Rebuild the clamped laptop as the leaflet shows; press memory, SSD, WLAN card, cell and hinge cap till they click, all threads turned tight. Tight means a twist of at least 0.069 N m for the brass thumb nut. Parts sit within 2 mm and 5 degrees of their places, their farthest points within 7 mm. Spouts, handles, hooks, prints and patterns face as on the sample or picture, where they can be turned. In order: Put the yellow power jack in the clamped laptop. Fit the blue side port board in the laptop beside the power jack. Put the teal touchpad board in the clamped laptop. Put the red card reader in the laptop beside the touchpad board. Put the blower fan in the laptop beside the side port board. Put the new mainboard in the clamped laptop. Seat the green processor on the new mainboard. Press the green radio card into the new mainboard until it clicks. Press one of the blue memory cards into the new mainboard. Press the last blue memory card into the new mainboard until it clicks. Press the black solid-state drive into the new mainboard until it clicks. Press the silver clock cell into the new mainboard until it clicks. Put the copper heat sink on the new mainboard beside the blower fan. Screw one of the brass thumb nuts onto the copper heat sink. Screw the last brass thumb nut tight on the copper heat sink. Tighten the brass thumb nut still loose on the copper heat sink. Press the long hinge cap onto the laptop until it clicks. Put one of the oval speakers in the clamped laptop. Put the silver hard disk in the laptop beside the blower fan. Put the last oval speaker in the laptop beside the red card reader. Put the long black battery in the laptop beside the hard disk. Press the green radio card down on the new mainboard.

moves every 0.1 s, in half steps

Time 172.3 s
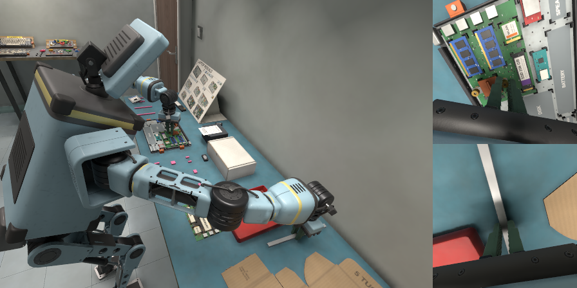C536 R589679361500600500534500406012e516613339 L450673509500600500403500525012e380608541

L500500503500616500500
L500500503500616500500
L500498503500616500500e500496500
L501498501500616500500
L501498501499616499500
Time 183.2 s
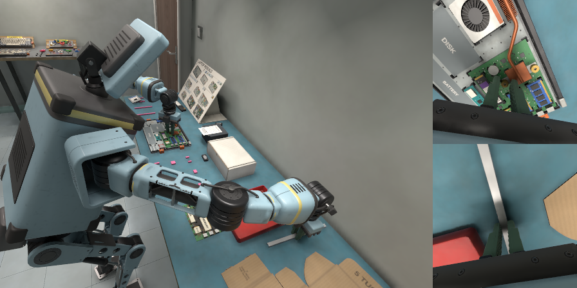C536 R589679361500600500534500406012e516613339 L451673510500600500594500466019e380609541

L500500500500500500496
hold
L500500500500500500496
hold
L500500500500500500497
hold
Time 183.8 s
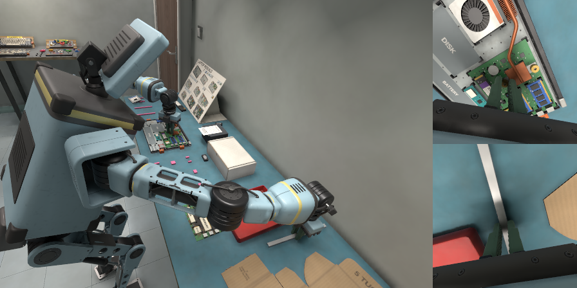C536 R589679361500600500534500406012e516613339 L451673510500600500594500466012e380609541

L500500500500508500497
L500500500500548500500e504492499
L500500500500590500500
L500500500500610500500
L500500500500614500500e500498500
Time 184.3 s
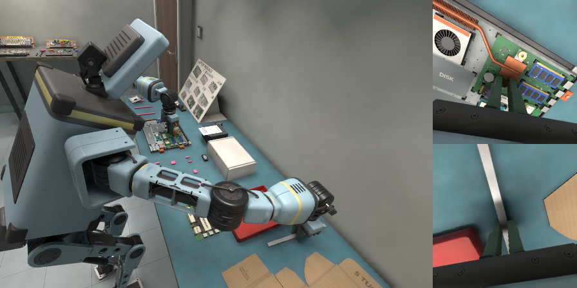C536 R589679361500600500534500406012e516613339 L451673510500600500554500416012e381609541

L500500500500614500500
L499500501500614500500
L499500501499616499500e496496501
L499500501500616500500
L499500501500614500500
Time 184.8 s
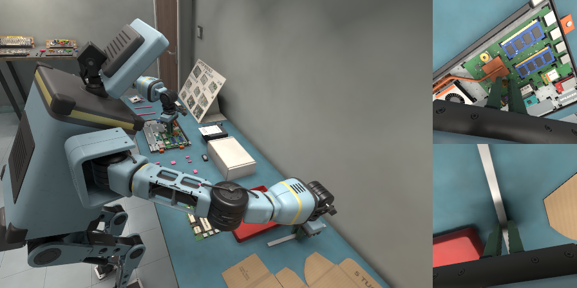C536 R589679361500600500534500406012e516613339 L451673509500600500453500412012e380608541

L499500501500614500500e500498500
L499500501500614500500
L500500503500616500500
L501500501500614500497e500496500
L500500500500614500500
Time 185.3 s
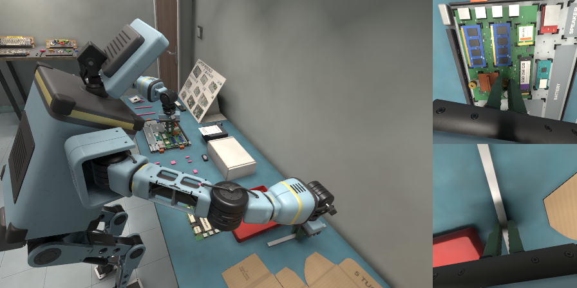C536 R589678361500600500534500406012e516613339 L450673510500600500400500497012e380608541

L500500500500614500500
L500500500500614500500e500496500
L500500500500616500500
L500500500500618500500
L500500500499616499506e500498500
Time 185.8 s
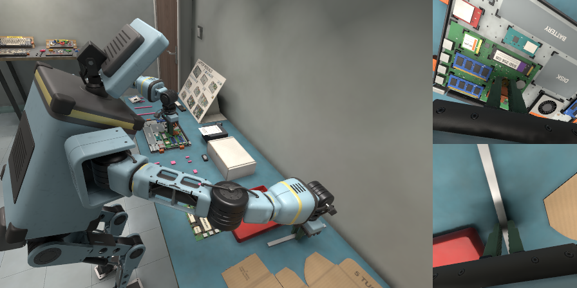C536 R589679361500600500534500406012e516613339 L451673510500600500448500586013e381608541

L500500500499616499500
L499500501500616500500
L499500501500608500500e500498500
L499500501500568500500
L499500501500526500500
